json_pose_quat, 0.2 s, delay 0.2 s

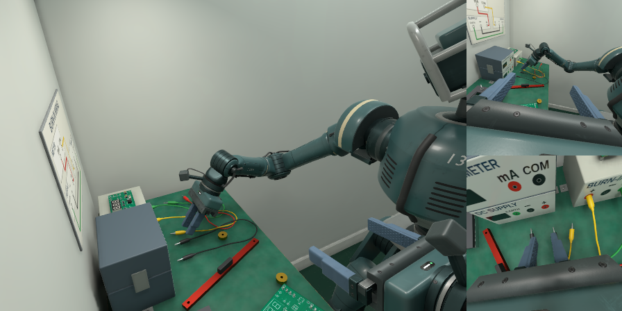R 560 -311 75, 57 4 -82, 6 -100 0, 27. L 408 87 299, 6 -98 -21, -100 -7 3, 110. Base. Camera 681 299 586, -36 -83 -43, -91 40 -2
{"right": {"position": [0.560, -0.311, 0.075], "rotation": [0.009, -0.954, -0.030, -0.299], "gripper": 0.027}, "left": {"position": [0.408, 0.087, 0.299], "rotation": [0.438, 0.574, -0.523, 0.452], "gripper": 0.110}, "base": [0.000, 0.000, 0.000]}

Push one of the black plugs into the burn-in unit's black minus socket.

{"right": {"position": [0.541, -0.274, 0.072], "rotation": [0.011, -0.954, -0.031, -0.298]}}
